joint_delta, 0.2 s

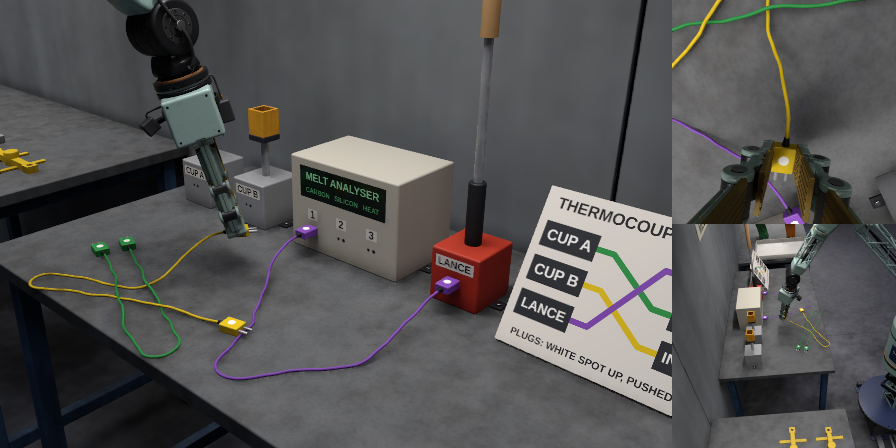R joints 55 41 110 -19 16 34, 471 -681 95, 7 -25 -97, 95 31 -1, 25. Torso joints 167. Base. Camera -662 -993 585, 91 11 -39, 11 -99 0

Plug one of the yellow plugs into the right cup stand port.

R485503496605485319475 B500500500
